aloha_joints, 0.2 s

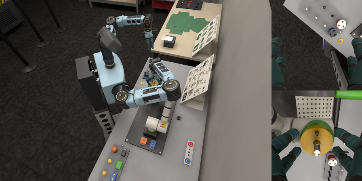R joints 108 24 -105 117 -78 77 128, 356 -25 945, 0 0 -100, -78 62 0, 58, tips 18 -37 131, 19 37 131, -19 37 131, -19 -37 131. L joints 130 67 -114 105 -73 99 -54, 438 326 1061, 0 0 -100, 0 -100 0, 112, tips 19 66 131, 19 -66 131, -19 -66 131, -19 66 131. Torso joints 668. Base. Camera 18 -739 1896, 15 59 -80, 95 -32 -6
[2.261, 1.176, -1.992, 1.834, -1.268, 1.719, -0.944, 1.00, 0.019, 0.066, 0.131, 0.019, -0.066, 0.131, -0.019, -0.066, 0.131, -0.019, 0.066, 0.131, 1.891, 0.417, -1.826, 2.037, -1.364, 1.339, 2.230, 0.52, 0.018, -0.037, 0.131, 0.019, 0.037, 0.131, -0.019, 0.037, 0.131, -0.019, -0.037, 0.131, 0.668, 0.000, 0.000, 0.000]

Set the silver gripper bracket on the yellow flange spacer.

[2.261, 1.176, -1.992, 1.835, -1.269, 1.719, -0.944, 1.00, 0.019, 0.066, 0.131, 0.019, -0.066, 0.131, -0.019, -0.066, 0.131, -0.019, 0.066, 0.131, 1.918, 0.425, -1.792, 2.031, -1.322, 1.373, 2.217, 0.52, 0.018, -0.037, 0.131, 0.019, 0.038, 0.131, -0.019, 0.038, 0.131, -0.019, -0.037, 0.131, 0.668, 0.000, 0.000, 0.000]
